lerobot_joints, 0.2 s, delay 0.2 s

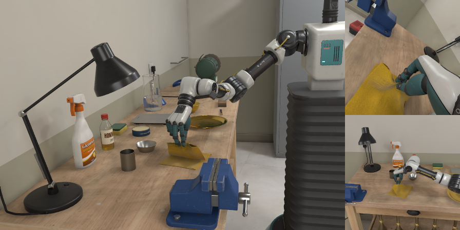R joints 30 46 73 39 -64 3, 547 -588 953, 10 -3 -100, 96 -27 10, 0, tips 14 39 125, 23 49 125, 6 52 125, -10 40 58, -21 40 53. Torso joints 370. Camera 1642 -343 1362, -94 -24 -26, -23 97 -6
{"j1.pos": 30.2, "j2.pos": 46.1, "j3.pos": 72.7, "j4.pos": 39.0, "j5.pos": -63.6, "j6.pos": 2.8, "grip.pos": 0, "thumb_x.pos": 13.5, "thumb_y.pos": 38.5, "thumb_z.pos": 125.3, "index_x.pos": 23.2, "index_y.pos": 49.0, "index_z.pos": 125.2, "middle_x.pos": 6.5, "middle_y.pos": 52.4, "middle_z.pos": 125.2, "ring_x.pos": -9.9, "ring_y.pos": 40.5, "ring_z.pos": 58.4, "little_x.pos": -21.3, "little_y.pos": 40.1, "little_z.pos": 52.7, "t1.pos": 369.5}

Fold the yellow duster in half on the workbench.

{"j1.pos": 30.6, "j2.pos": 46.1, "j3.pos": 72.3, "j4.pos": 39.1, "j5.pos": -63.7, "j6.pos": 2.6, "grip.pos": 0, "thumb_x.pos": 17.0, "thumb_y.pos": 64.9, "thumb_z.pos": 114.5, "index_x.pos": 21.0, "index_y.pos": 40.7, "index_z.pos": 121.5, "middle_x.pos": 5.6, "middle_y.pos": 43.0, "middle_z.pos": 120.3, "ring_x.pos": -9.7, "ring_y.pos": 42.2, "ring_z.pos": 56.2, "little_x.pos": -21.5, "little_y.pos": 41.4, "little_z.pos": 50.9, "t1.pos": 369.5}
